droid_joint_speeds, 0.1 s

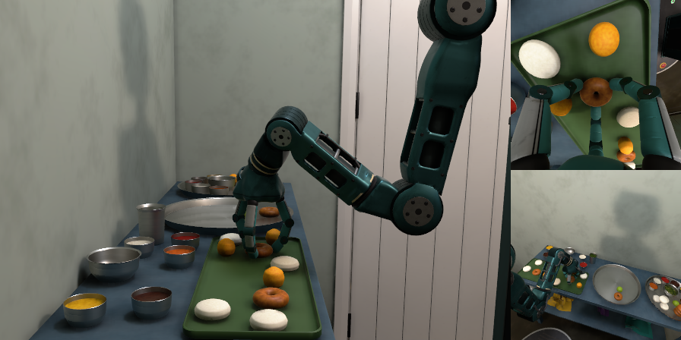R joints -2 3 125 -27 -97 -146, 412 -40 23, 0 0 -100, -73 68 0, 48, tips 0 -31 152, 28 16 153, -29 17 152. Torso joints 602. Base. Camera 343 953 323, 8 -99 -15, -100 -8 1

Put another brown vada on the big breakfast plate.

[0.00, 0.02, 0.03, 0.00, -0.05, -0.03, 0.78, 0.000, 0.000, 0.000, 0.000, 0.000, 0.000, 0.000, 0.000, 0.000, 0.000, 0.000, 0.000, 0.00]
